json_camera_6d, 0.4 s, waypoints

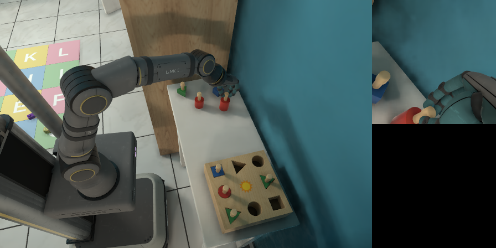R 143 -106 834, 2 55 84, 95 -27 15, 9, tips 13 29 104, 20 52 105, 5 51 105. Base. Camera 725, -3 -55 -84
{"arm": {"position": [0.143, -0.106, 0.834], "rotation": [-0.308, -0.792, 0.527, 0.951, -0.270, 0.151], "gripper": 0.009, "thumb": [0.013, 0.029, 0.104], "index": [0.020, 0.052, 0.105], "middle": [0.005, 0.051, 0.105]}, "base": [0.000, 0.000, 0.000]}

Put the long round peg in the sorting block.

{"arm": {"position": [0.145, -0.099, 0.800], "rotation": [-0.282, -0.796, 0.535, 0.959, -0.250, 0.134], "gripper": 0.000, "thumb": [0.014, 0.036, 0.102], "index": [0.020, 0.048, 0.104], "middle": [0.005, 0.048, 0.104]}, "base": [0.000, 0.000, 0.000]}
